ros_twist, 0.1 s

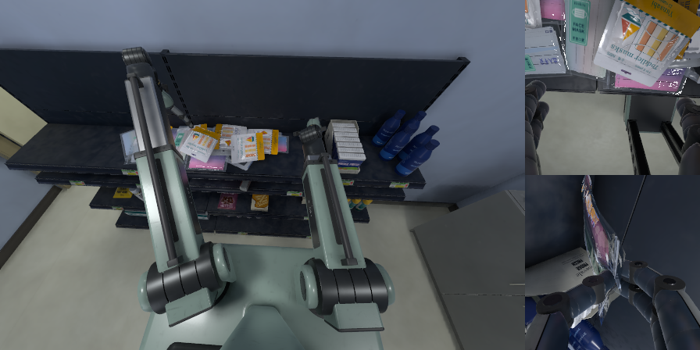R 669 -208 161, 80 -30 -53, 60 29 75, 0, tips 0 -5 144, 12 8 149, -12 7 148. L 586 410 218, 0 0 -100, 0 -100 0, 126, tips 0 75 145, 12 -74 147, -12 -74 147. Camera 30 4 713, 55 3 -84, 5 -100 0

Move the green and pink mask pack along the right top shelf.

right_twist: {linear: {x: -0.097, y: 0.000, z: -0.068}, angular: {x: -0.07, y: 0.67, z: -0.02}}
right_gripper: {position: 0.000}
right_thumb: {thumb_x: 0.000, thumb_y: 0.000, thumb_z: 0.000}
right_index: {index_x: 0.000, index_y: 0.000, index_z: 0.000}
right_middle: {middle_x: 0.000, middle_y: 0.000, middle_z: 0.000}
left_twist: {linear: {x: 0.000, y: 0.000, z: 0.000}, angular: {x: 0.00, y: 0.00, z: 0.00}}
left_gripper: {position: 0.126}
left_thumb: {thumb_x: 0.000, thumb_y: 0.000, thumb_z: 0.000}
left_index: {index_x: 0.000, index_y: 0.000, index_z: 0.000}
left_middle: {middle_x: 0.000, middle_y: 0.000, middle_z: 0.000}
